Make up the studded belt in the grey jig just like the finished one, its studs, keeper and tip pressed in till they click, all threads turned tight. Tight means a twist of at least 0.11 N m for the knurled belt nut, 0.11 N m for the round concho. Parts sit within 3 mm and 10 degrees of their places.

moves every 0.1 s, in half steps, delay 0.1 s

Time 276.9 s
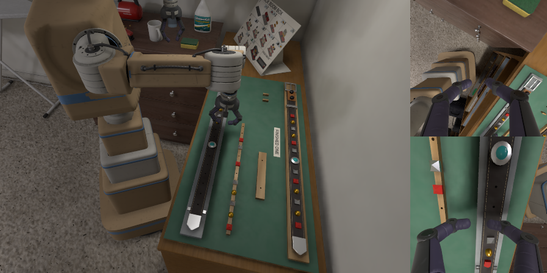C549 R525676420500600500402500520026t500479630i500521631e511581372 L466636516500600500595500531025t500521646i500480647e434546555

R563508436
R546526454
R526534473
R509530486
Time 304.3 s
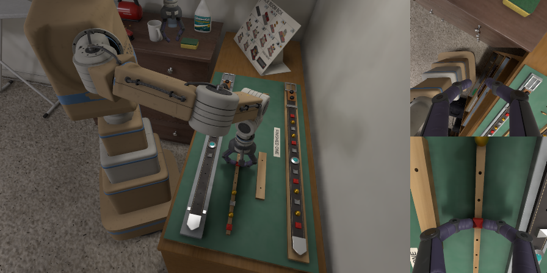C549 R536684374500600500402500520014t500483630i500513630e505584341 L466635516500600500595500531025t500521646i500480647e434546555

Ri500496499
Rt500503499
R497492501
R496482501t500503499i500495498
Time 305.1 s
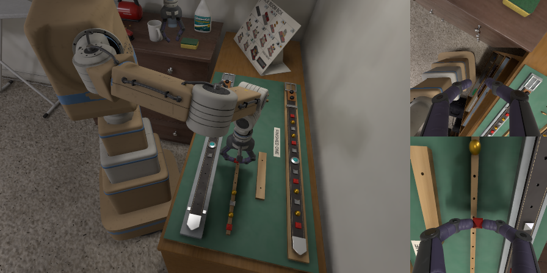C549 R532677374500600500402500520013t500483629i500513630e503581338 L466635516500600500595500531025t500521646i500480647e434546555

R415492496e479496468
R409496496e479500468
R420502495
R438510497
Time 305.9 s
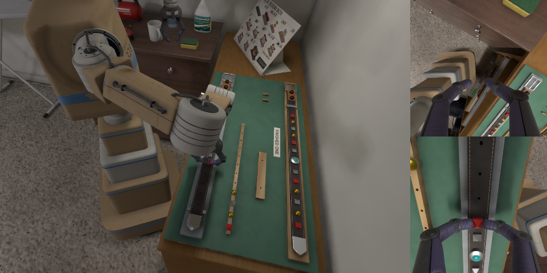C549 R507680372500600500402500520013t500483629i500513630e497582328 L466635516500600500595500531025t500521646i500480647e434546555

hold
R497498501
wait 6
R497498501499500497500
R497500501
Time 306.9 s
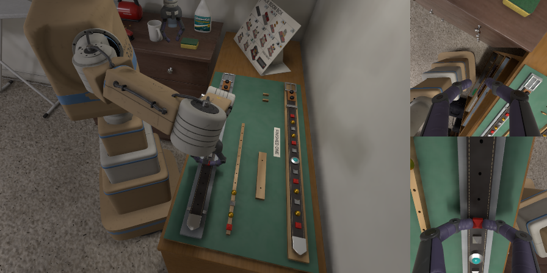C549 R508681372500600500402500520013t500483629i500513630e497582328 L466635516500600500595500531025t500521646i500480647e434546555

R497502501
R498502499
R498502499
hold
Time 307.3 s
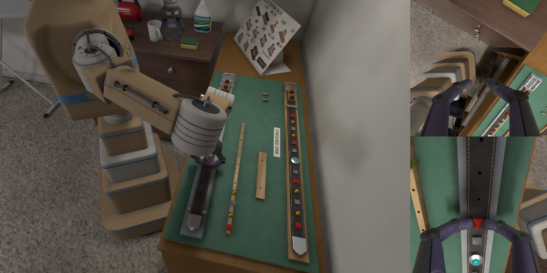C549 R508682372501600500402501520013t500483629i500513630e497583328 L466635516500600500595500531025t500521646i500480647e434546555

hold
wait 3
Rt500502500i500497499
Rt500501500i500499500
Rt500498500i500502500
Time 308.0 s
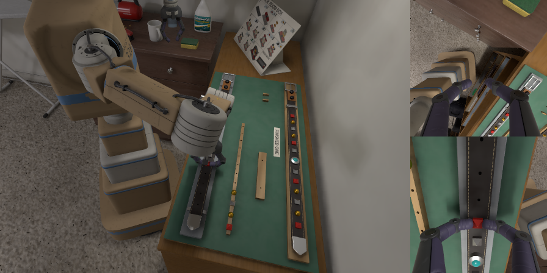C549 R508682372501600500402501520013t500483630i500513630e497583328 L466635516500600500595500531025t500521646i500480647e434546555

Rt500496500i500504500
Rt500494500i500508500
Rt500496500
Rt500499500
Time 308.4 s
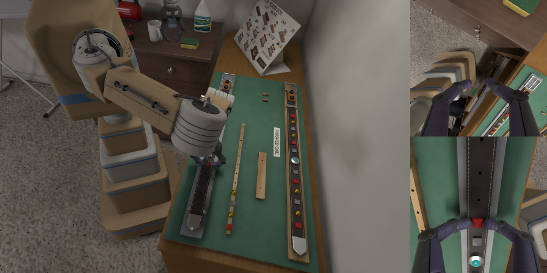C549 R508682372501600500402501520021t500479630i500517630e497583328 L466635516500600500595500531025t500521646i500480647e434546555

Ri500502500
R497492501
R498484499
R502474492
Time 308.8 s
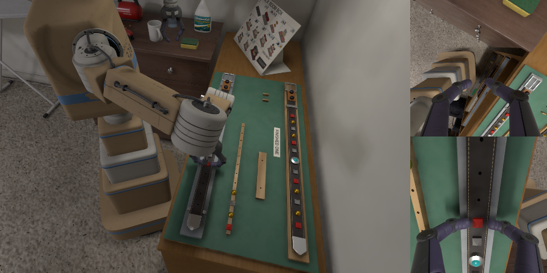C549 R508682372501600500402501520027t500478630i500521630e497583328 L466635516500600500595500531025t500521646i500480647e434546555

R512468483
R525472468
R539486452
R549496438
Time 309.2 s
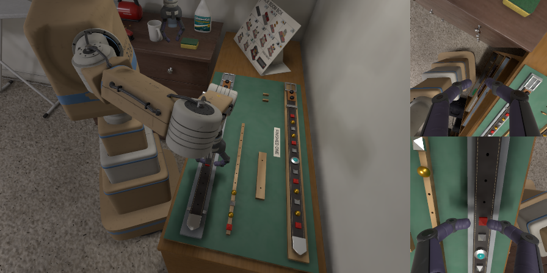C549 R511676368501600500402501520027t500478630i500521630e494580324 L466635516500600500595500531025t500521646i500480647e434546555

R554498429
R554498429500500500500e489494488
R551500432
R542510448
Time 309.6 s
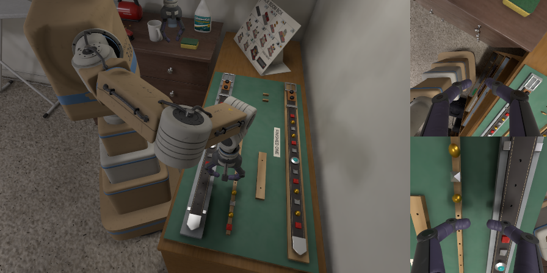C549 R523676353500600501402500520027t500478630i500521630e490580320 L466635516500600500595500531025t500521646i500480647e434546555

R526528466
R515532480
R504524493
R498514499
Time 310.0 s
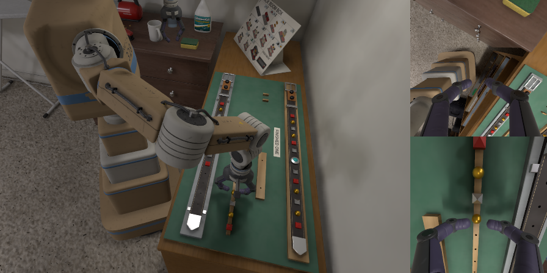C549 R530682344500600500402500520027t500478630i500521630e491582321 L466635516500600500595500531025t500521646i500480647e434546555

hold
hold
hold
hold
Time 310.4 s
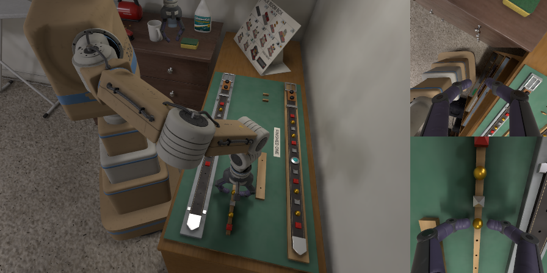C549 R530684344500600500402500520027t500478630i500521630e491583321 L466635516500600500595500531025t500521646i500480647e434546555

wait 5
R499496504t500505500i500495500
hold
Rt500505500i500495500
Rt500503500i500495500
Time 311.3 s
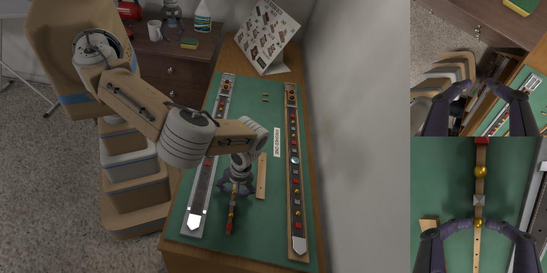C549 R530684345500600500402500520020t500482630i500518631e491583321 L466635516500600500595500531025t500521646i500480647e434546555

Rt500498500i500495500
Rt500498500i500499500
Rt500501498i500498498
Rt500504498i500497498
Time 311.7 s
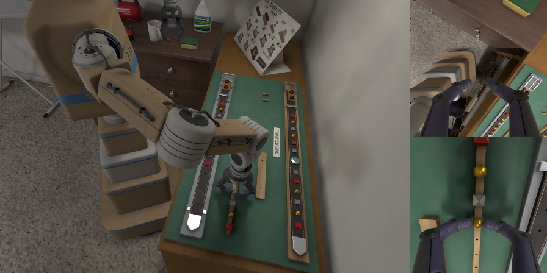C549 R530684345500600500402500520016t500481630i500514631e491583321 L466635516500600500595500531025t500521646i500480647e434546555

Rt500503499i500496498
Rt500503499i500495498
hold
hold
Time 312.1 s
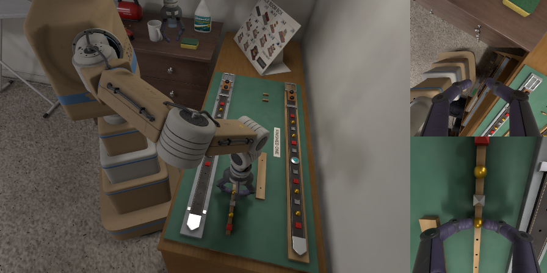C549 R530684345500600500402500520014t500483629i500514630e491583321 L466635516500600500595500531025t500521646i500480647e434546555

R497494501t500503499
R495486503
R492474504
R484464512
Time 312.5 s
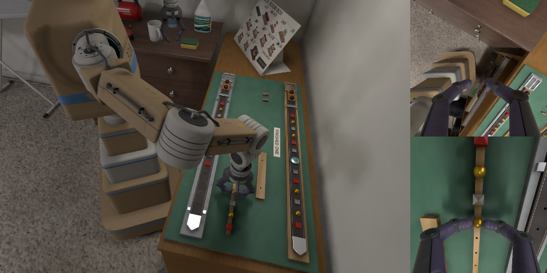C549 R530683345500600500402500520014t500483630i500513630e491582321 L466635516500600500595500531025t500521646i500480647e434546555

R470460522
R448470538
R429488551
R421496555
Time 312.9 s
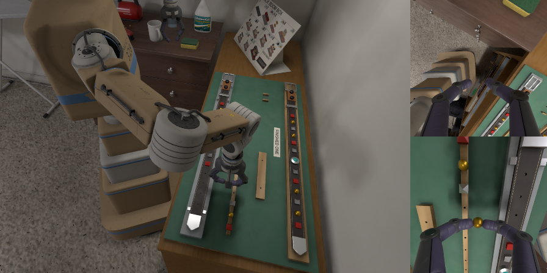C549 R522676351501600500402501520014t500483630i500513630e488580318 L466635516500600500595500531025t500521646i500480647e434546555

R425498556
R440506544e515500513
R457514530
R476516515
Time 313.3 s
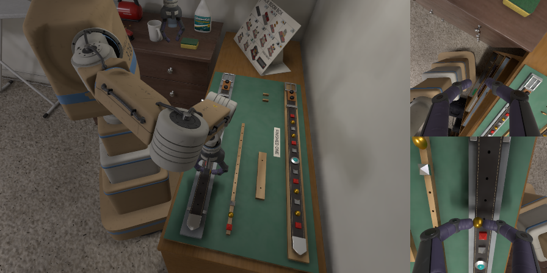C549 R508677360501600499402501520014t500483630i500513630e488581318 L466635516500600500595500531025t500521646i500480647e435546555

R490518505
R495510503
R497502501
hold
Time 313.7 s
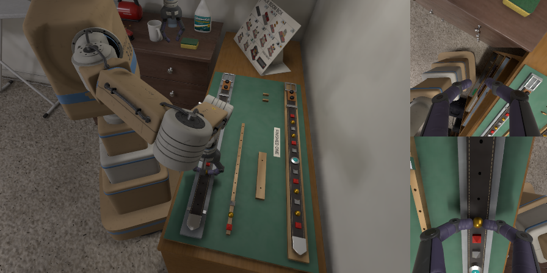C549 R505681362500600500402500520014t500483630i500513630e490582320 L466636516500600500595500531025t500521646i500480647e435546555

hold
hold
R497496501500502500500
R499498502
R499500502
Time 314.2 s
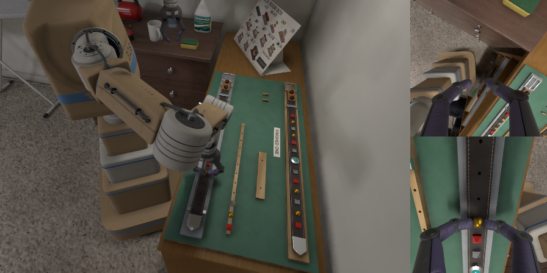C549 R506681362500600500402500521014t500483630i500513630e490582320 L466635516500600500595500531025t500521646i500480647e435546555

R498502499
R498504499
hold
R497500501
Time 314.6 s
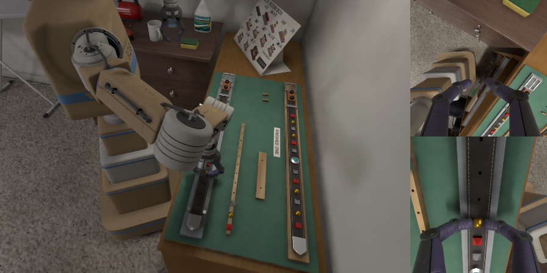C549 R506682362500600500402500521014t500483630i500514630e490583320 L466635516500600500595500531025t500521646i500480647e435546555

hold
hold
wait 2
Rt500502499i500498499
Rt500500499i500499500
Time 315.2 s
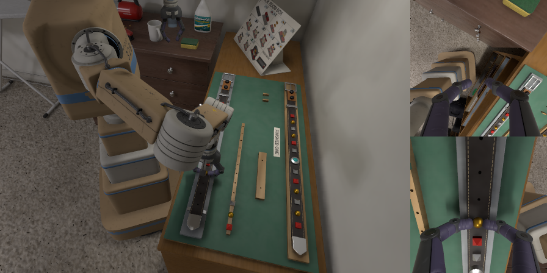C549 R506682362500600500402500521014t500483630i500514630e490583320 L466635516500600500595500531025t500521646i500480647e435546555

Rt500498500i500502500
Rt500496500i500504500
Rt500496500i500504500
Rt500498500i500504500
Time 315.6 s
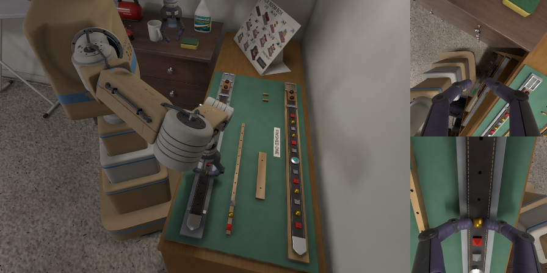C549 R506682362500600500402500521020t500480630i500516630e490583320 L466635516500600500595500531025t500521646i500480647e435546555

hold
hold
R498492499
R498482499
R504474495i500501500
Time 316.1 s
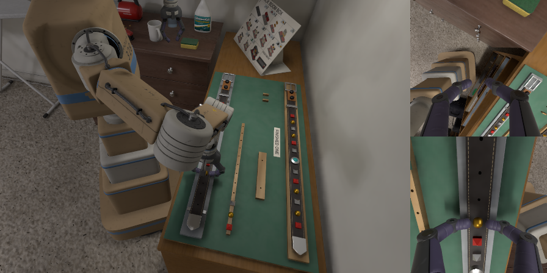C549 R506682362500600500402500521024t500479630i500519630e490583320 L466635516500600500595500531025t500521646i500480647e435546555

R511468485
R523472468
R537486449
R549496438
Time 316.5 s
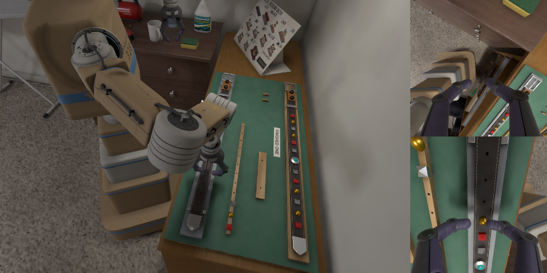C549 R509676358500600500402500521025t500479630i500520630e487581317 L466635516500600500595500531025t500521646i500480647e435546555

R557496428
R555498427
R548500436
R540510448
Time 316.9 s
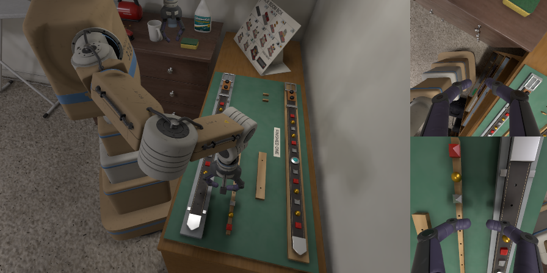C549 R521676343500600501402499521025t500479630i500520630e484581314 L466635516500600500595500531025t500521646i500480647e435546555

R527528467
R514532482
R502524492
R498512499
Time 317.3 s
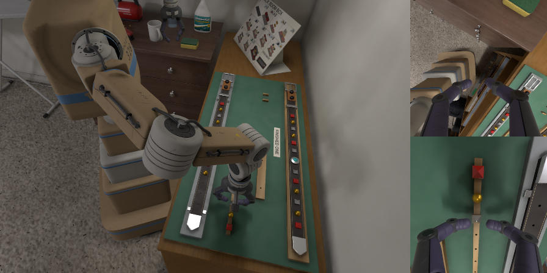C549 R528682335500600500402499521025t500479630i500520630e486583316 L466635516500600500595500531025t500521646i500480647e435546555

R497502501
hold
hold
hold
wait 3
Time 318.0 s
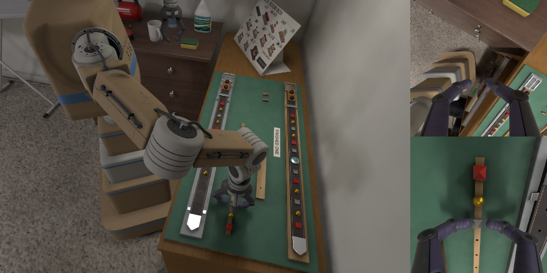C549 R528684335500600500402500521025t500479630i500520630e486584316 L466635516500600500595500531025t500521646i500480647e435546555

R497496503
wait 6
Rt500505500i500496500
hold
Ri500496500
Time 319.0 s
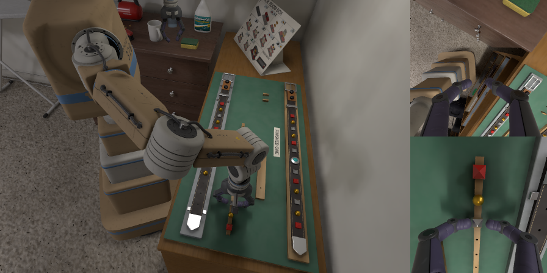C549 R528684335500600500402500521023t500480630i500520630e486584316 L466635516500600500595500531025t500521646i500480647e435546555

Rt500498500i500495500
hold
Ri500496500
Ri500495500
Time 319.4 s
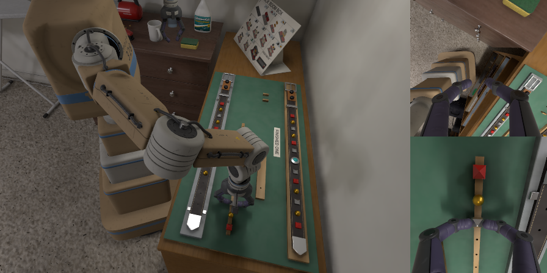C549 R528684335500600500402500521016t500481630i500514630e486584316 L466635516500600500595500531025t500521646i500480647e435546555

Ri500498500
Rt500503500i500498499
Rt500504499i500496498
hold
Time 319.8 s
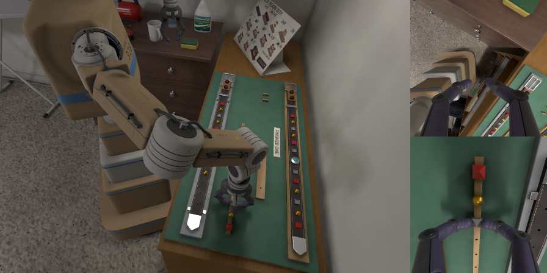C549 R528684335500600500402500521015t500481630i500512631e486584316 L466635516500600500595500531025t500521646i500480647e435546555

Rt500504499i500495498
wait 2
R497490501
R497480503
R489470509
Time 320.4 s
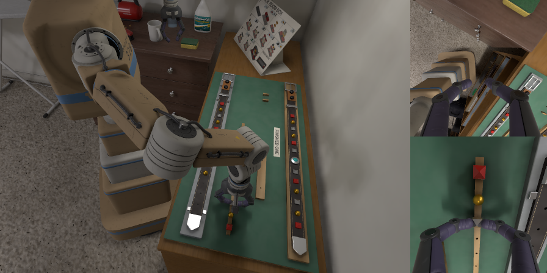C549 R528682335500600500402500521013t500483630i500512630e486583316 L466635516500600500595500531025t500521646i500480647e435546555

R476460515
R457464528
R439480546
R428494554
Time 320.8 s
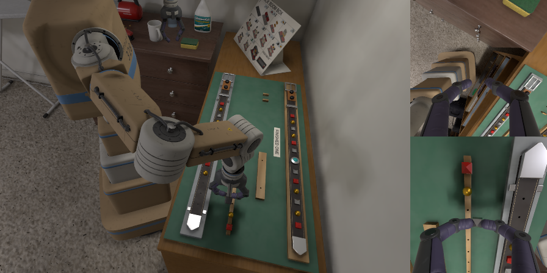C549 R521676340501600500402501521013t500483630i500512630e482582313 L466635516500600500595500531025t500521646i500480647e435546555

R423498555
R432502549
R448508536
R467514525
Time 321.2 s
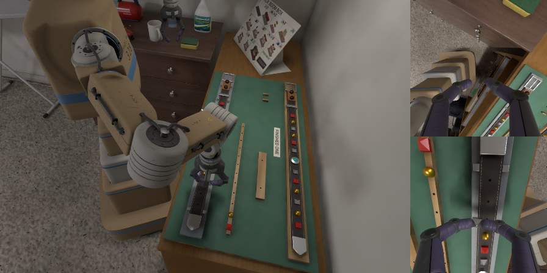C549 R506676350501600500402501521013t500483630i500512630e480583311 L466635516500600500595500531025t500521646i500480647e435546555

R484518512
R492514504e511498506
R496506501
hold
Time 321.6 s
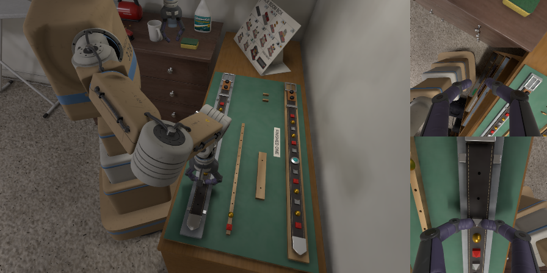C549 R503680353500600500402500521013t500483630i500512630e481583312 L467636516500600500595500531025t500521646i500480647e435546555

hold
hold
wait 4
R497496501500496500500
R497498501500494500500
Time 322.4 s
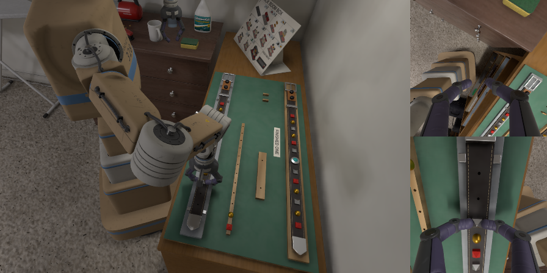C549 R503680353500600500402500521013t500483630i500512630e481583312 L466635516500600500595500531025t500521646i500480647e434546555

R497500501
R497502501500498500500
R497504501
R497504501
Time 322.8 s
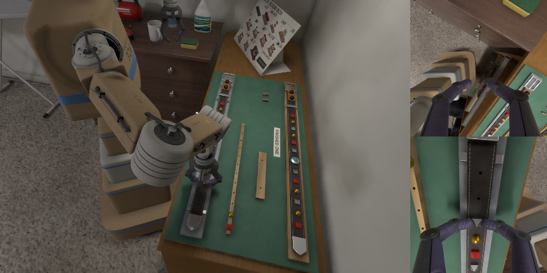C549 R503681353500600500402500518013t500483630i500512630e481583312 L466635516500600500595500531025t500521646i500480647e434546555

hold
hold
hold
hold
Rt500504497
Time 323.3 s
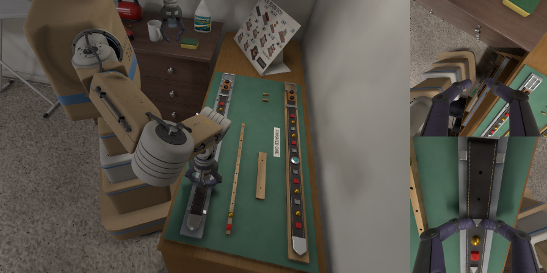C549 R503682353500600500402500518013t500483630i500512630e482584313 L466635516500600500595500531025t500521646i500480647e434546555

hold
hold
Rt500502499i500497499
Rt500500501i500499500
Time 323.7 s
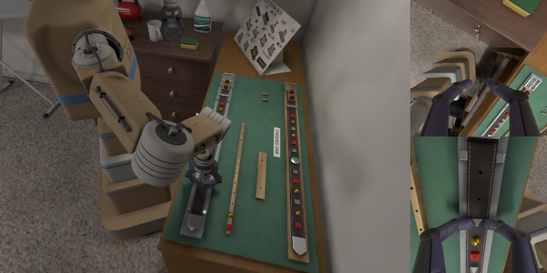C549 R503682353500600500402500518012t500483629i500512631e482584313 L466635516500600500595500531025t500521646i500480647e434546555

Rt500498501i500502500
Rt500496500i500504500
Rt500493500i500509499
Rt500495500
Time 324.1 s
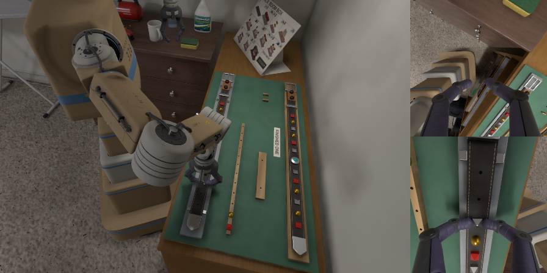C549 R503682353500600500402500518017t500481630i500514631e482584313 L466635516500600500595500531025t500521646i500480647e434546555

Rt500499500i500505500
Rt500502500
R498492499
R498482499
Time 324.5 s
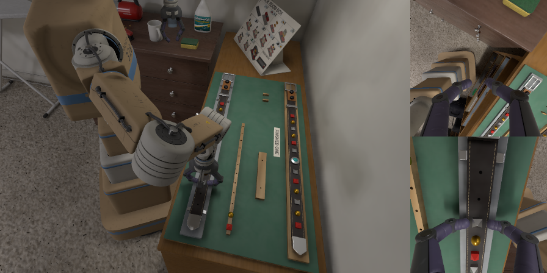C549 R503682353500600500402500518027t500477630i500521630e482584313 L466635516500600500595500531025t500521646i500480647e434546555

R504474495
R512468483
R523472468
R539484452498502499500
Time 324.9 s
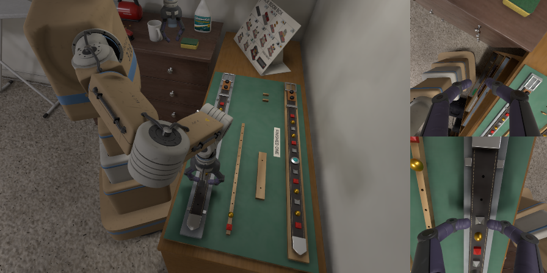C549 R504678351500600500402500518026t500479630i500521631e479582311 L466635516500600500595500531025t500521646i500480647e434546555

R549494438
R557498428500502500500
R554498429500502500500
R551500434498502499500
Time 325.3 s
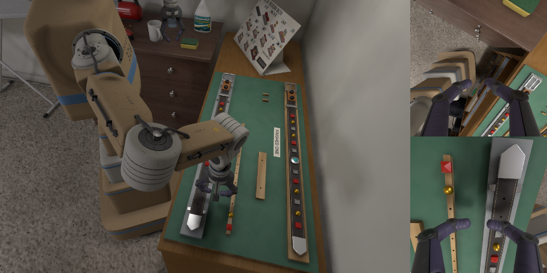C549 R514676340500600500402499519026t500479630i500521631e477582309 L466635516500600500595500531025t500521646i500480647e434546555

R539512450
R527528467499502497500
R515532480
R505524491
